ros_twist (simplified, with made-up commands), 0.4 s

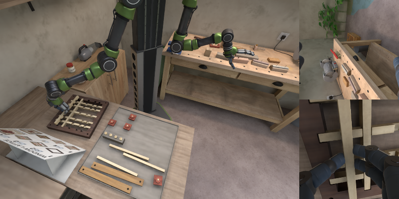R 37 -747 61, 9 11 -99, 67 73 14, 7, tips 0 -13 144, 12 12 146, -12 12 146. L 402 520 317, 66 62 -42, -30 -28 -91, 126, tips 0 75 145, 12 -74 147, -12 -74 147. Base. Camera 835 -545 882, -56 35 -75, 49 87 4

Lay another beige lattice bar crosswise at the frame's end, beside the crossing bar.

right_twist: {linear: {x: 0.002, y: 0.001, z: -0.019}, angular: {x: -0.03, y: 0.09, z: 0.02}}
right_gripper: {position: 0.000}
right_thumb: {thumb_x: 0.000, thumb_y: 0.000, thumb_z: 0.000}
right_index: {index_x: 0.000, index_y: 0.000, index_z: 0.000}
right_middle: {middle_x: 0.000, middle_y: 0.000, middle_z: 0.000}
left_twist: {linear: {x: 0.000, y: 0.000, z: 0.000}, angular: {x: 0.00, y: 0.00, z: 0.00}}
left_gripper: {position: 0.126}
left_thumb: {thumb_x: 0.000, thumb_y: 0.000, thumb_z: 0.000}
left_index: {index_x: 0.000, index_y: 0.000, index_z: 0.000}
left_middle: {middle_x: 0.000, middle_y: 0.000, middle_z: 0.000}
cmd_vel: {linear: {x: 0.000, y: 0.000}, angular: {z: 0.000}}
